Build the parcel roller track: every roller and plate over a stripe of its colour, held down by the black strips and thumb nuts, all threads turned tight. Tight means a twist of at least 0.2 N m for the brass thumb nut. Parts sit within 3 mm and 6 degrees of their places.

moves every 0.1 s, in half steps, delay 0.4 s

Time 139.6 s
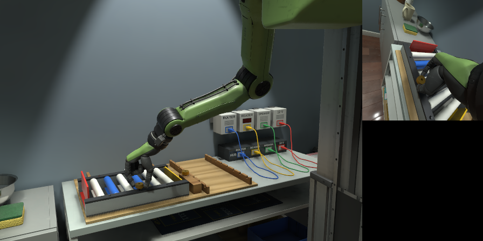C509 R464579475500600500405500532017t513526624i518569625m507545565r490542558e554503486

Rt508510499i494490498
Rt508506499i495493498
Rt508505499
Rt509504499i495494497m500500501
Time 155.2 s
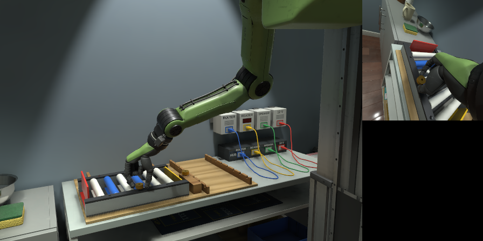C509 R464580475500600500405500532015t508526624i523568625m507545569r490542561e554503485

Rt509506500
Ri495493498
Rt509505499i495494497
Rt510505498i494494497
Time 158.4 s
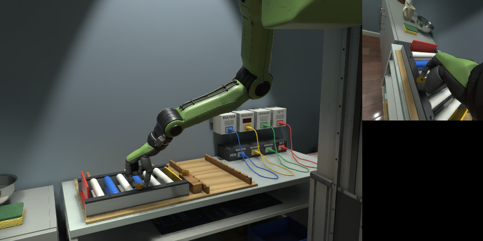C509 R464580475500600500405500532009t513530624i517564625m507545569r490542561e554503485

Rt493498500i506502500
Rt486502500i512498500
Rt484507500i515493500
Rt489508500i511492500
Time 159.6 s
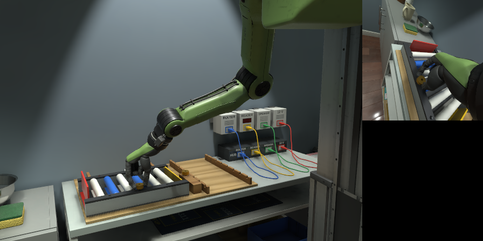C509 R464580475500600500405500532001t502536624i529558625m507545569r490542561e554503485

Rt512506498i494494498
Rt511508497i494493497
Rt511509497i495492497
hold
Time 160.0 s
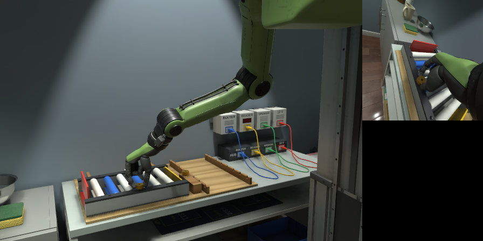C509 R464580475500600500405500532005t505533624i524562625m507545569r490542561e554503485

Rt504499500i497501500
Rt502496500i498504500
Rt501496500i499504500
Rt496497500i504503500
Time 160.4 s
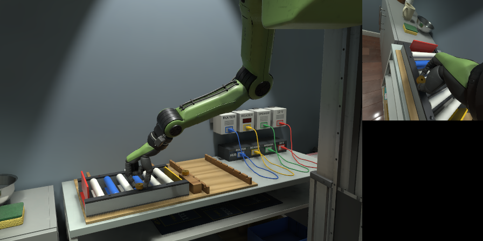C509 R464580475500600500405500532010t514530624i517565625m507545569r490542561e554503485

Rt489501500i510499500
Rt485505500i515495500
Rt486508500i513493500
Rt494508499i506492499
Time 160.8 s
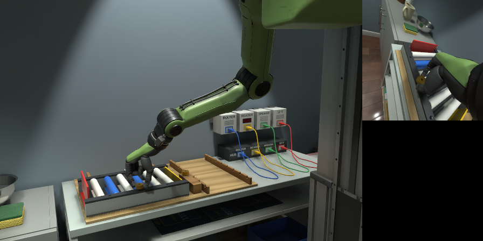C509 R464580475500600500405500532016t516526624i515568625m507545569r490542561e554503485

Rt502510499i498491498
Rt507511499i494489498
Rt509507500i495492499
hold
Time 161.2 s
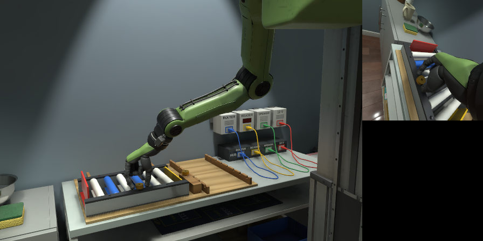C509 R464580475500600500405500532006t499532624i531562625m507545569r490542561e554503485

Rt509505499i495494497
Rt510505498i494494497
Rt511505498i493494497
Rt511506498i493494497
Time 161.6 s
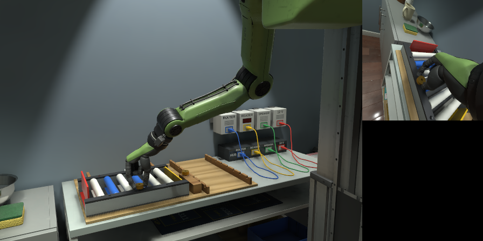C509 R464580475500600500405500532002t502535624i529559626m507545569r490542561e554503485

Rt512508498i494493497
Rt512509497i495492497
Ri496490497
Rt505500500i496500500
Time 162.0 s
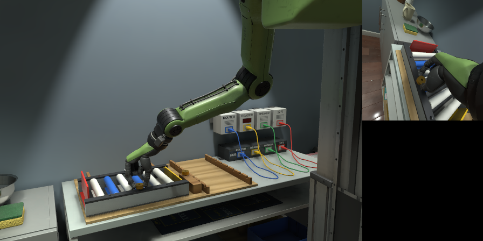C509 R464580475500600500405500532007t505532624i523562626m507545569r490542561e554503485

Rt502497500i498502500
Rt501495500i499504500
Rt499496499i502503499
Rt492499500i508501500
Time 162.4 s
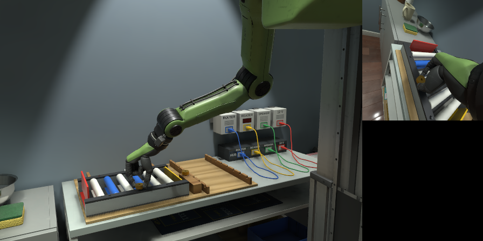C509 R464580475500600500405500532010t515530624i516565625m507545569r490542561e554503486

Rt486504500i514497500
Rt484508500i514493500
Rt491509500i509492500
Rt499509499i501491499
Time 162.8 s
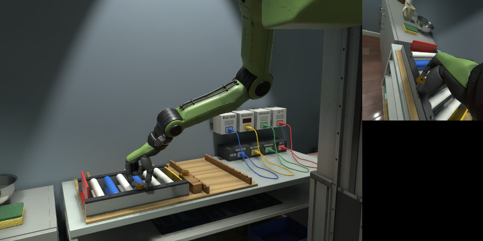C509 R464580475500600500405500532017t515525624i516569625m507545569r490542561e554503485

Rt506510499i495490498
Rt508510499i494490497
Rt508505500i495494498
Rt509505499
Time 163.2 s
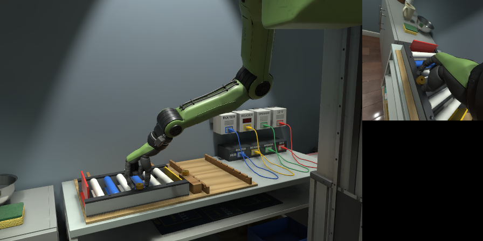C509 R464580475500600500405500532006t499533624i531562625m507545569r490542561e554503485

Rt510504499i495495498
Rt510505498i494495497
Rt511506498i494495497
Rt511507497i493494497
